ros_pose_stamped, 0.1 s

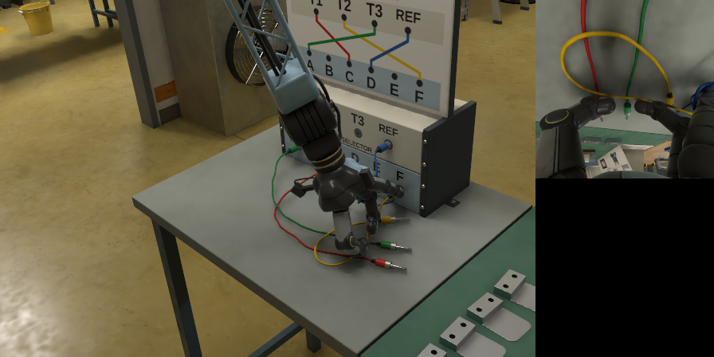R 799 -281 20, 25 -27 -93, 86 50 9, 28, tips 0 -26 158, 30 125 156, 0 25 160, -30 125 157. Camera 190 -979 735, 43 74 -52, 83 -55 -10
pose: {position: {x: 0.7986, y: -0.2807, z: 0.0202}, orientation: {x: 0.495, y: 0.848, z: -0.053, w: 0.180}}
gripper: {position: 0.0280}
thumb: {thumb_x: 0.0000, thumb_y: -0.0263, thumb_z: 0.1578}
index: {index_x: 0.0303, index_y: 0.1254, index_z: 0.1563}
middle: {middle_x: 0.0000, middle_y: 0.0251, middle_z: 0.1599}
ring: {ring_x: -0.0303, ring_y: 0.1250, ring_z: 0.1565}

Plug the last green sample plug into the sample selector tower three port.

pose: {position: {x: 0.8000, y: -0.2826, z: 0.0170}, orientation: {x: 0.494, y: 0.849, z: -0.053, w: 0.180}}
gripper: {position: 0.0279}
thumb: {thumb_x: 0.0000, thumb_y: -0.0264, thumb_z: 0.1579}
index: {index_x: 0.0303, index_y: 0.1250, index_z: 0.1566}
middle: {middle_x: 0.0000, middle_y: 0.0248, middle_z: 0.1598}
ring: {ring_x: -0.0303, ring_y: 0.1243, ring_z: 0.1564}
